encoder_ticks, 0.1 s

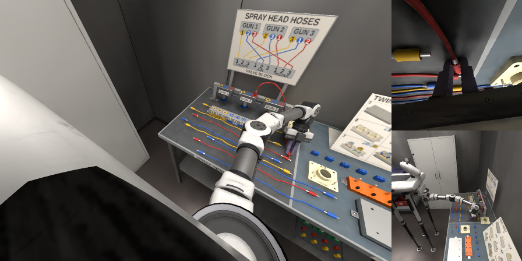R joints -10 82 87 43 76 106 -50, 809 -171 16, -48 -12 -87, 25 -97 -1, 13. Torso joints 665. Base. Camera 236 42 594, 56 36 -75, 53 -85 0
1940,2982,3035,2537,2907,3258,1474,13,665,0,0,2048

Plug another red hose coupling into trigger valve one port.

1919,2996,3029,2584,2905,3256,1450,0,665,0,0,2048
